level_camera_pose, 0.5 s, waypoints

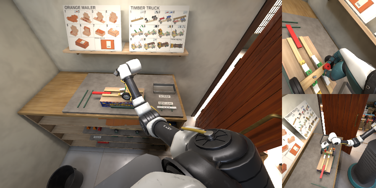R -97 501 595, 1 100 0, -43 0 90, 9, tips 15 29 124, 15 64 125, 6 44 66, -9 40 59, -21 39 53. Base. Head -33 46. Camera 689, 0 72 69, 100 0 0
R476625399501600500457500590009t500500500i500500500m500500500r500500500l500500500 B500500500 E500500

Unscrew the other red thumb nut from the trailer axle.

R476625398500600500400500506000t500501500i500499500m500500498r500500499l500501500
